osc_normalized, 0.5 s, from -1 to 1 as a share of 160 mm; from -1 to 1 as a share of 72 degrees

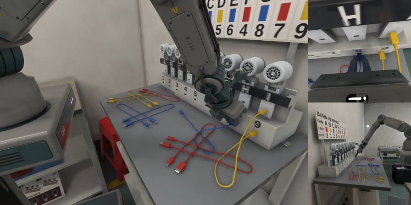R 688 -127 851, 57 9 -82, 16 -99 0, 15. Camera 310 -469 1173, 26 85 -46, 94 -32 -7

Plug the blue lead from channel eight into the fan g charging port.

[-0.023, -0.007, 0.020, -0.003, 0.004, 0.000, 0.53]
